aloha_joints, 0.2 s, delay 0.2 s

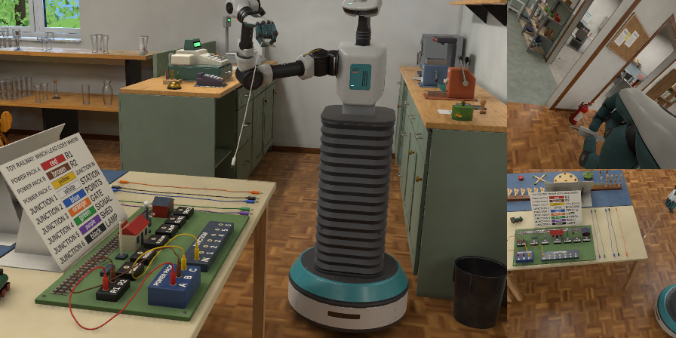R joints 71 55 100 103 -102 -8, 465 -328 1270, 23 33 -92, 56 72 40, 1, tips 18 35 106, 19 56 107, 7 45 63, -10 43 56, -22 42 51. Torso joints 294. Base. Camera 2678 66 1416, -95 -19 -26, -20 98 2
[1.240, 0.951, 1.751, 1.790, -1.782, -0.139, 0.01, 0.018, 0.035, 0.106, 0.019, 0.056, 0.107, 0.007, 0.045, 0.063, -0.010, 0.043, 0.056, -0.022, 0.042, 0.051, 0.294, 0.000, 0.000, 0.000]

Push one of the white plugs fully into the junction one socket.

[1.240, 0.951, 1.751, 1.790, -1.782, -0.139, 0.00, 0.019, 0.042, 0.102, 0.020, 0.049, 0.104, 0.007, 0.045, 0.063, -0.010, 0.042, 0.056, -0.021, 0.042, 0.052, 0.294, 0.000, 0.000, 0.000]
